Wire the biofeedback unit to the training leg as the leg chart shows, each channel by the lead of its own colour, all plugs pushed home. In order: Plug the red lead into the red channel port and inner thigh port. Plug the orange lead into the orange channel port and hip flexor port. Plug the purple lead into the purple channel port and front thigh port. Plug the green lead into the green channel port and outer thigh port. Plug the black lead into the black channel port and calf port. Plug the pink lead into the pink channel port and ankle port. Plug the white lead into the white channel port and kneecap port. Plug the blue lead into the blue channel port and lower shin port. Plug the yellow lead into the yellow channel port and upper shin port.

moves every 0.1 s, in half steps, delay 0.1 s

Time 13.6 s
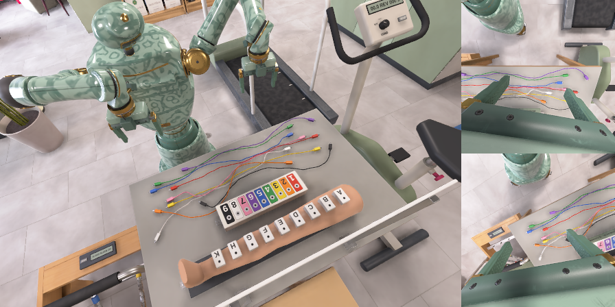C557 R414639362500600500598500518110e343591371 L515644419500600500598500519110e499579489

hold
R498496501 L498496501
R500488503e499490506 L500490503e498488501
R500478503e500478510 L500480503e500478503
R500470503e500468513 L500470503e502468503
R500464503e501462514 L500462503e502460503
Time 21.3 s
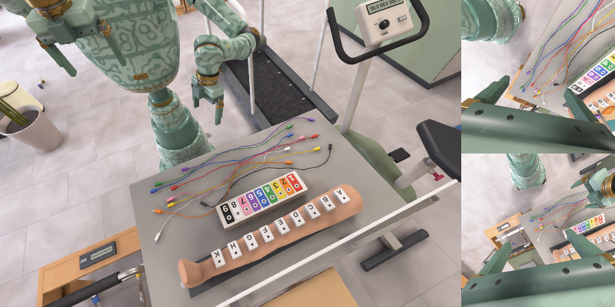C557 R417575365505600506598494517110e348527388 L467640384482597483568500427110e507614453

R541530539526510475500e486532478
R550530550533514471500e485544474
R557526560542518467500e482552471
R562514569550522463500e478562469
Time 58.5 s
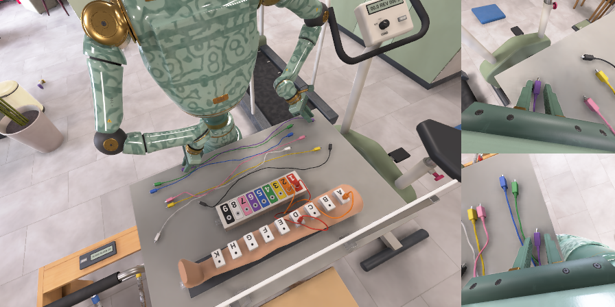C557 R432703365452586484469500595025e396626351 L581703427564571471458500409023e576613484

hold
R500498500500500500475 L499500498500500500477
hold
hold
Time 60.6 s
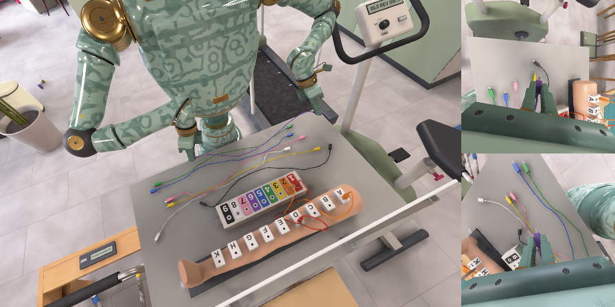C557 R453663353495598479505522598011e389610339 L572659395540587470516461409011e582612474

R551442465493514475500 L484436421486476524500
R554446462492514473500 L485440420483476524500
R559454459492514473500 L483446417483476524500
R565462457493514475500 L482454412483476524500
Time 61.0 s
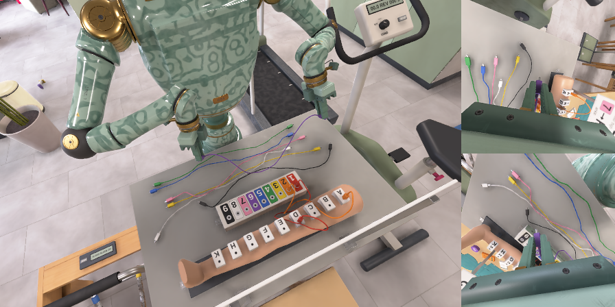C557 R466650344512595472521525594011e392608336 L569644375529589466542456421011e580621456

R568470454493516475500 L480464406483476524500
R569476456492516473500 L477474403483476524500
R571484454490514475500 L476482402483476524500e463520414
R572488456490514475500 L476486402483474524500e457518419
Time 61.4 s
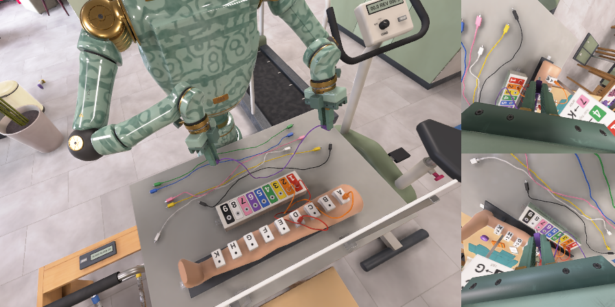C557 R481645334525590465536525590011e399609335 L564638354520589460563457436011e575625436

R572488456492514473500 L476488402483474524500e456514425
R572490456492514473500 L476490402483476524500
R571500454492514473500 L476490402481476525500
R568512457492514473500 L476490402481474525500
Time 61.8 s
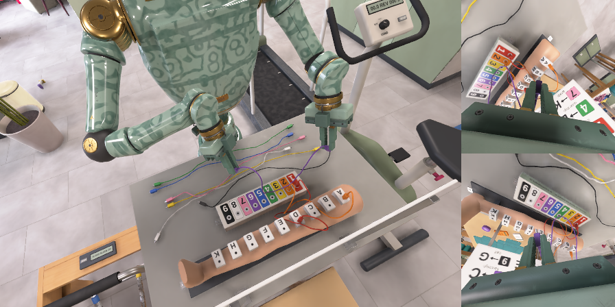C557 R497643324537582457550521584011e407613336 L559636333512587452581463454011e566626419

R557536466492514473500 L477492403483474524500
R541560475490514475500 L477498403483476524500
R521578488490514475500 L478520410482476522500
R508586497492514473500 L482548425482474522500
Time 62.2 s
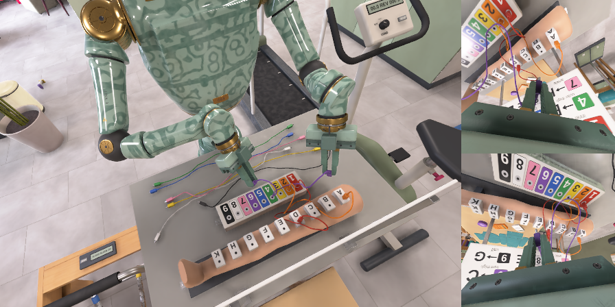C557 R506652319545573449561517577011e409620342 L555635314507583445592473471011e558624407

R498588501492514473500e481540543 L489576453482474522500
R498586504491514476500e486536544 L497594480480474523500
R498576504491514476500e493536546 L502594496480474523500
R498564504493514475500e497534545 L504584502483476524500
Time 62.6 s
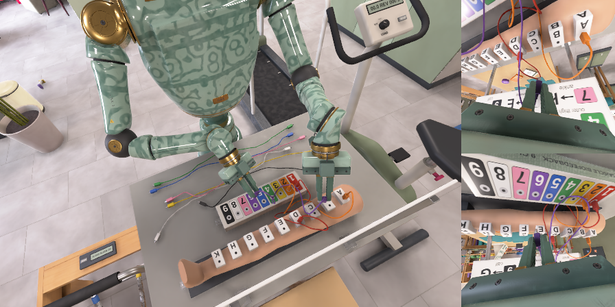C557 R507672318552559439573507568011e407628351 L553654305505576435599489495011e552629411

R498554504493512478500e501530540 L502570503486480518500
R498542504495510484500e505522532 L501552504488484514500
R498524504498506491500 L501530504493490508500
hold
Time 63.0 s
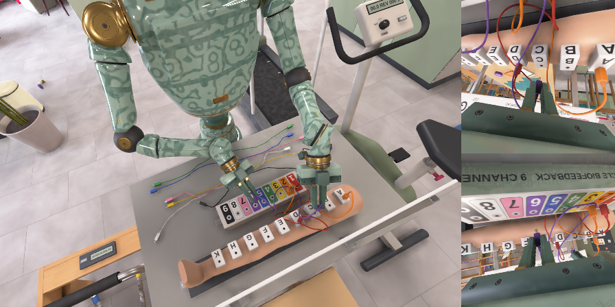C557 R506680318554551433578500563011e407633358 L553664305504571430600500507011e549633416

L501502502
R498500501
hold
hold
R500522503 L501512502
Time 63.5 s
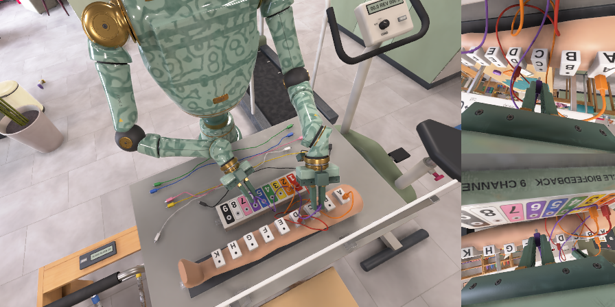C557 R506681318554550433578500563011e407633358 L553665305505571429600500507011e549633416

R500542503 L498522501
R500538503 L498522501
R500522500 L498516501
R498516501 L498516501
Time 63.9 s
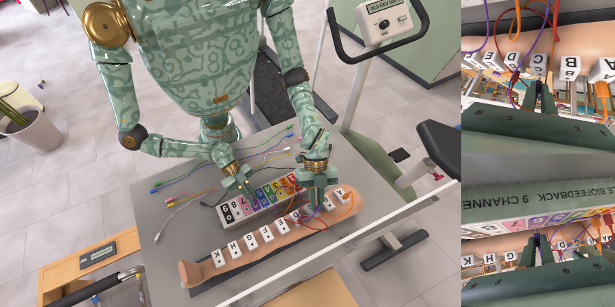C557 R506687319554550433578500563011e409634360 L553669305505571430600500507011e549634416

R498516501 L498516501
L501514502
R498512501
hold
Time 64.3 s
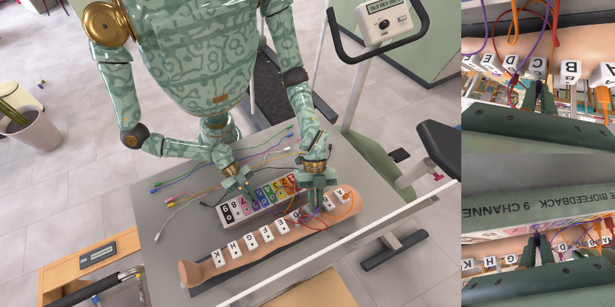C557 R506688319555549432578500563011e410635361 L553670305505570428600500507011e549634417

hold
R500526500 L500526500
R500536500 L500536500
R500534500 L500536500
